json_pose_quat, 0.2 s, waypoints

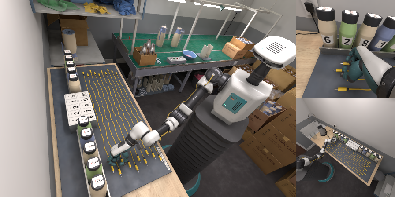R 672 -248 64, 30 38 -88, 79 -62 0, 9, tips 18 30 106, 18 64 108, 6 44 74, -10 40 66, -21 39 60. Base. Camera 908 -45 870, -62 -38 -68, -67 72 21
{"arm": {"position": [0.672, -0.248, 0.064], "rotation": [0.108, -0.871, -0.424, -0.223], "gripper": 0.009, "thumb": [0.018, 0.030, 0.106], "index": [0.018, 0.064, 0.108], "middle": [0.006, 0.044, 0.074], "ring": [-0.010, 0.040, 0.066], "little": [-0.021, 0.039, 0.060]}, "base": [0.000, 0.000, 0.000]}

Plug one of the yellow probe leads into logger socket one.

{"arm": {"position": [0.674, -0.250, 0.060], "thumb": [0.017, 0.030, 0.106], "index": [0.017, 0.064, 0.108]}}
